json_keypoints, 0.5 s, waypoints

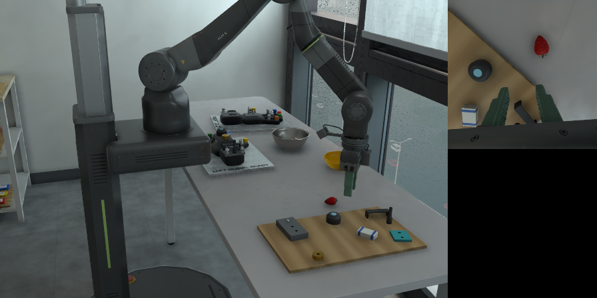R 486 -380 80, 0 0 -100, 66 75 0, 37. Base. Camera -165 -1411 637, 26 90 -35, 96 -28 0
{"arm": {"points": [485.7, -380.2, 199.8, 467.0, -401.1, 79.7, 504.3, -358.4, 79.9]}, "base": [0.0, 0.0, 0.000]}

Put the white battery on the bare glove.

{"arm": {"points": [464.8, -508.9, 175.9, 443.2, -526.6, 55.8, 487.4, -491.2, 56.0]}, "base": [0.1, -0.1, 0.000]}
